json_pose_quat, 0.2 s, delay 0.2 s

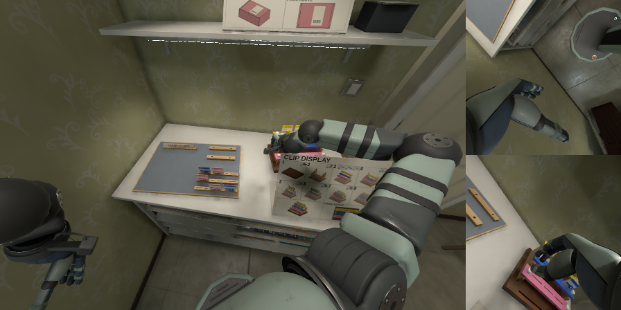R 498 -427 218, 18 -9 -98, 89 -42 20, 14, tips 13 26 104, 20 53 106, 5 52 106, -8 34 55. L 265 248 337, -71 44 -55, -62 0 79, 81, tips 13 10 103, 18 -89 104, 3 -90 105, -11 -90 102. Base. Head -26 47. Camera 125 -37 718, 61 -29 -73, -43 -90 0
{"right": {"position": [0.498, -0.427, 0.218], "rotation": [0.087, 0.840, 0.533, 0.050], "gripper": 0.014, "thumb": [0.013, 0.026, 0.104], "index": [0.020, 0.053, 0.106], "middle": [0.005, 0.052, 0.106], "ring": [-0.008, 0.034, 0.055]}, "left": {"position": [0.265, 0.248, 0.337], "rotation": [0.155, 0.550, -0.688, -0.447], "gripper": 0.081, "thumb": [0.013, 0.010, 0.103], "index": [0.018, -0.089, 0.104], "middle": [0.003, -0.090, 0.105], "ring": [-0.011, -0.090, 0.102]}, "base": [0.000, 0.000, 0.000], "head": [-0.449, 0.821]}

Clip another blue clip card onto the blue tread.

{"right": {"position": [0.495, -0.327, 0.196], "rotation": [0.072, 0.852, 0.516, 0.040], "index": [0.020, 0.052, 0.106], "ring": [-0.008, 0.034, 0.054]}}
